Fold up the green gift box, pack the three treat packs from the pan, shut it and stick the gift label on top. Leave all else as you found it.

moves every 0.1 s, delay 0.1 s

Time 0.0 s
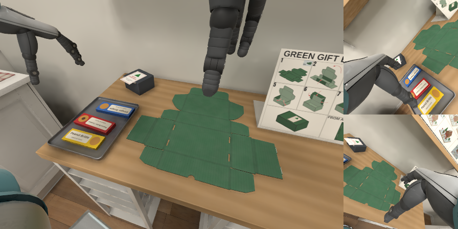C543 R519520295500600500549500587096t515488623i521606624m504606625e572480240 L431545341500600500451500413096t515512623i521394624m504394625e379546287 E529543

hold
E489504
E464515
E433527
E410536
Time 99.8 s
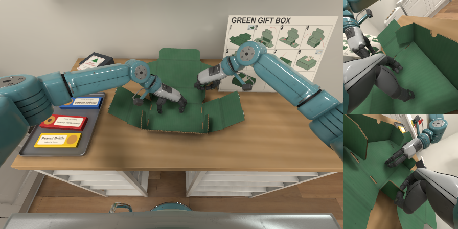C554 R537613362501594533400500504000t518538606i519551609m506544564e601573289 L502625345501600500400501492070t516497624i522411625m505412625e423561303 E500554

R499506478508500500500
R499510479505499500500
R499513480
R499515483499500499500
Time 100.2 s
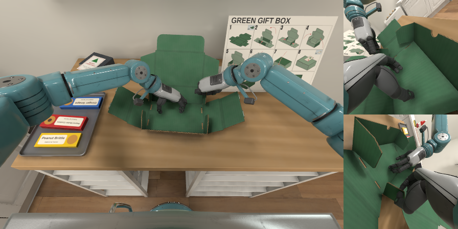C554 R536612355501590543400499504000t518537606i519551608m506544563e606575284 L502625345500600501400501492070t516497624i522411625m505412625e423561303 E500554

R500517486
R501517490
R501517493
R501516495
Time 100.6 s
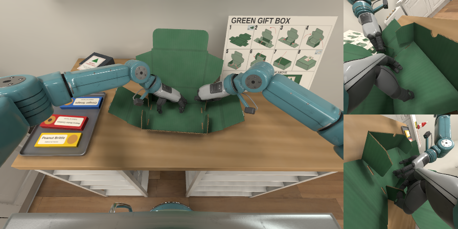C554 R536615349501590544400499504000t518537606i519551608m506544563e609577280 L502625345500600501400501491070t516496624i522411625m505412625e423561303 E500554

R501515497
R502513500
hold
R502511503
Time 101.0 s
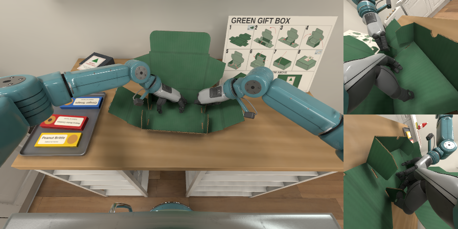C554 R535617347501590543400500504000t518537606i519551607m506544563e610577279 L502625345500600501400501491070t516496624i521411625m505412625e423561303 E500554

hold
hold
R502512502
R501514500
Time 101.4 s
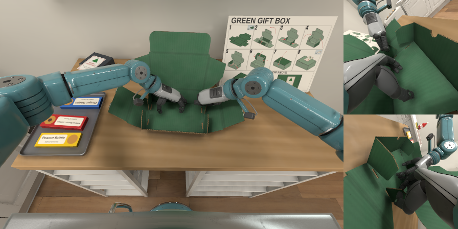C554 R535617347501590543400499504000t518537606i519551607m506544563e610577279 L502625345500600501400501491070t516496624i521411625m505412625e423561303 E500554

R501516499
R502516500
R502514501
hold
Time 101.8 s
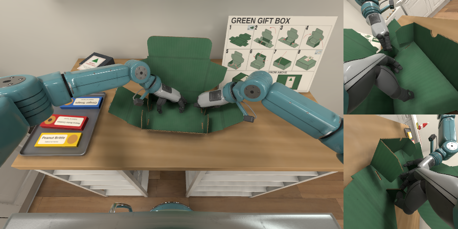C554 R535619345501590543400500504000t518536606i519551607m506544563e610578277 L502625345500600501400501491070t516496624i521411625m505412625e423561303 E500554

hold
hold
L495497498498498500500t500499500m499498500
L492479495497496500500t498510500i500490498m499488499
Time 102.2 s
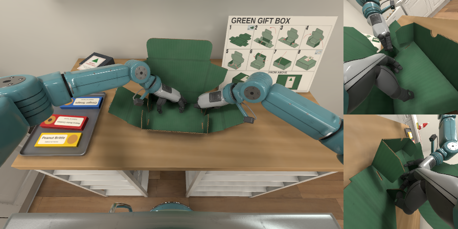C554 R535619344501590543400500504000t518536606i519551607m506544563e610578277 L502625345500600501400500491070t515496624i521411625m504411625e422561303 E500554

L491457490496492499500t500529492i500472490m500474492
L489447485495488498500t501537484i500466486m500465486e470468496
L487454484493484496500t500527484i500475487m500475488e469471492
L487466486492481495500i500485490m500484491
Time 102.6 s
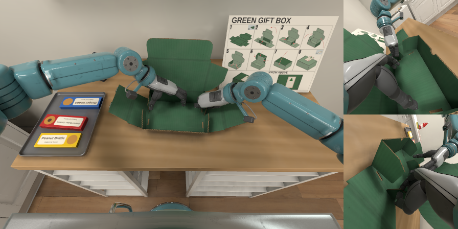C554 R535619345501590543400500504000t518536606i519551607m506544563e610578277 L497607339502600495403501477096t516528615i521380614m504380615e411550301 E500554

L489480489492478493500t500504495m500493495
L490491491493476491500t500502497
L489496492493475491500
L489498491492475491500
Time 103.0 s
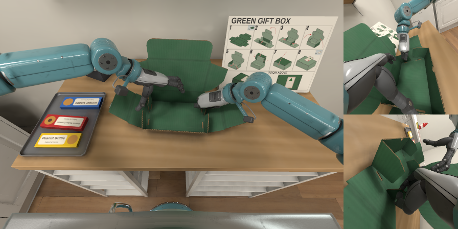C554 R535620345501590543400500504000t518536606i519551607m506544563e610578277 L494600334514598488414507450096t515536607i522370607m504370608e402547296 E500554

L490498491492474490500
L490498491492474490500
L490498491493474490500
L490499491493475490500
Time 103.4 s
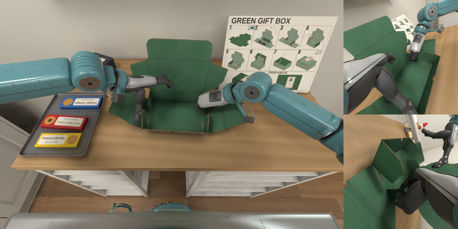C554 R535620345501590543400500504000t518536606i519551607m506544563e610578277 L489598330535593487444510418096t515536606i521370607m504370608e390551286 E500554

L490501492494475490500
L491504492495475490500
L494510493499475489500
L497516495503476488500e498532482
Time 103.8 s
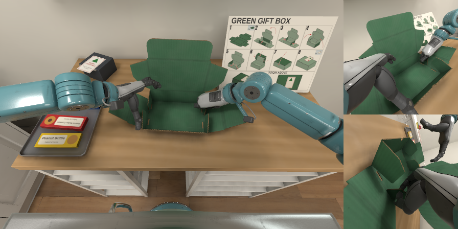C554 R535620345501590543400500504000t518536606i519551607m506544563e610578277 L486598326552585497479509403096t515536606i521370607m504370608e386560278 E500554

L500523497507477487500e504540480
L502528498510478487500e510548477
L503530498512478487500e517553473
L503529498512479488500e521550473
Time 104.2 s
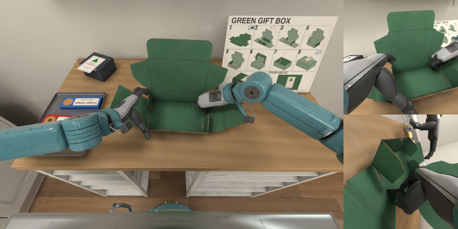C554 R535620345501590543400500504000t518536606i519551607m506544563e610578277 L486607325563573525514521403096t515536606i521370607m504369608e389579268 E500554

L503519499508486493500e516531482
Le507512493
hold
hold
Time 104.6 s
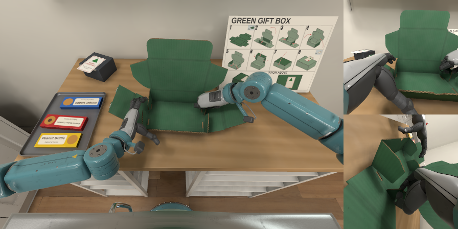C554 R535620345501590543400500504000t518536606i519551607m506544563e610578277 L486613325564564542532527409096t515536606i521370607m504369608e393587264 E500554

L500501501
hold
hold
L500501502
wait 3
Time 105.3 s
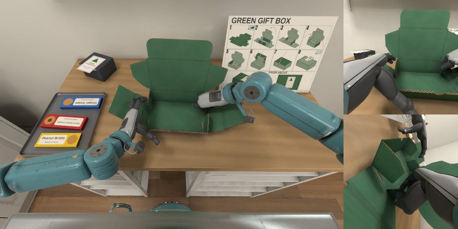C554 R535620345501590543400500504000t518536606i519551607m506544563e610578277 L486614325564565542532527409096t515536606i521370607m504369608e393587264 E500554

L501508506499500499500
L501514510498500499500
L502510510497499499500
L503501508496500499500
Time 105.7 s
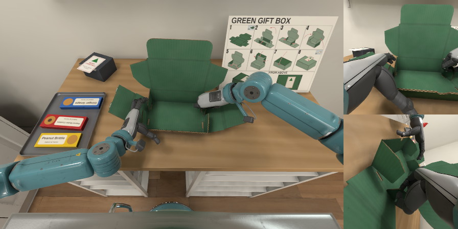C554 R535620345501590543400500504000t518536606i519551607m506544563e610578277 L487617328564565541532525409096t515536606i521370607m504369608e394588264 E500554

L503497508496500499500
L503497508496500499500
L503498508496500499500
L503498508496500499500
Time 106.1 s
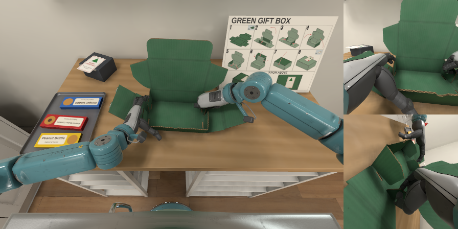C554 R535620345501590543400500504000t518536606i519551607m506544563e610578277 L488616330566566537533520408096t515536606i522370607m504369608e395587267 E500554

L504498509497500499500
L504499509497500499500t501500501
L504499509498500499500
L503499509498500499500
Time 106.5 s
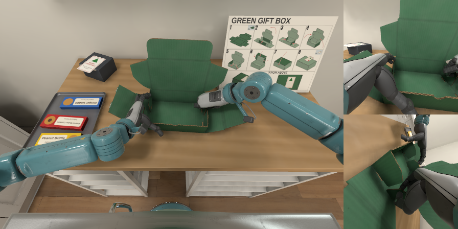C554 R535620345501590543400500504000t518536606i519551607m506544563e610578277 L489615333567566534533515407096t515536606i521370607m504369608e397586270 E500554

L502502506496500499500
L501505503496500499500e500497505
L501506501500500500500e501500501
L500507501504500501500t499500499e502504497
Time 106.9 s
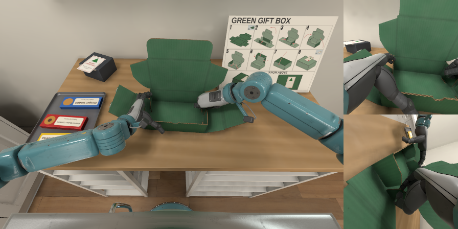C554 R535620345501590543400500504000t518536606i519551607m506544563e610578277 L490615335568566532533511406096t516536607i522370607m504369608e397585272 E500554

L500508501506500502500
L501507502506500502500
L501505502504500502500i499501500
hold
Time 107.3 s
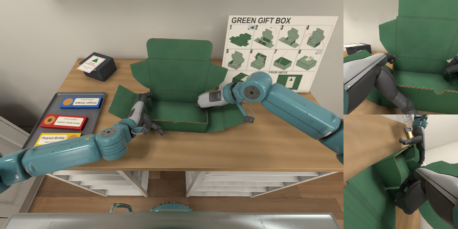C554 R535620345501590543400500504000t518536606i519551607m506544563e610578277 L490618336566566537533520408096t515537606i522370607m504369608e398587270 E500554

Li498501500
Li498501501
hold
R500501501500500500500 Lm501501500
Li498501501
Lt500499501
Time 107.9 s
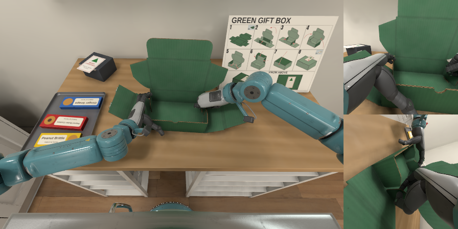C554 R535619344501590543400500504000t518536606i519550607m506544563e610578276 L490618335565566537533520408096t515537606i522370607m504369608e398587270 E500554

hold
R500500500 Lm501501501
hold
Li497502501
Lm501501501
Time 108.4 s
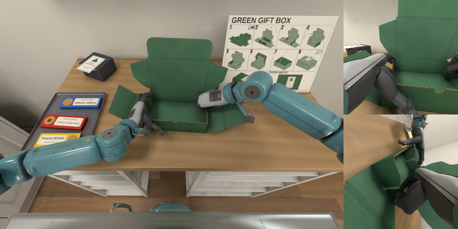C554 R535619344501590543400500504000t518537606i519550607m506544563e610578276 L490618335565566538533520408096t515536606i522370607m504369608e398587270 E500554

hold
R500503500t501511494i502490493
R501507500499500500500t500500499i500499500 Lm501501501
R502509500t500499500i500501500
Rt500498500i500502500 L500502501499500499500
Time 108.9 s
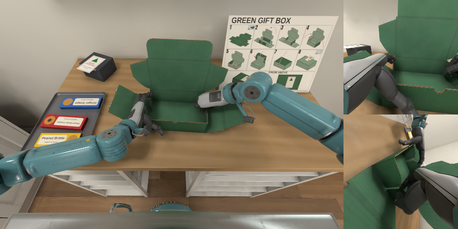C554 R535620344501590543400499503000t518536606i519551608m506544563e610578277 L490618336565566538533520408096t515536606i522370607m504370608e398587270 E500554

R501504501t500497501i500502500 Li497501501
Rt500497500i499503500
Rt500492501i498511500m500500503 Li496501501
Rt499488500i498516500m500499509 Lt500501500
